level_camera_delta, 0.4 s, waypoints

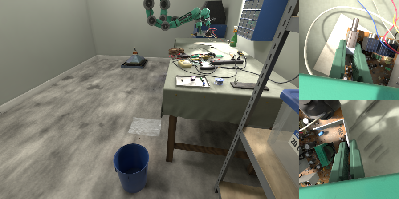R 603 253 1872, 31 94 -14, -41 0 -91, 6. L 775 252 2061, 36 92 -14, -36 0 -93, 14. Base. Camera 1118, -1 52 85, 100 1 0

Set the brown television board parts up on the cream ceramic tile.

R601509604500471499494 L549509638500472500486 B500500500
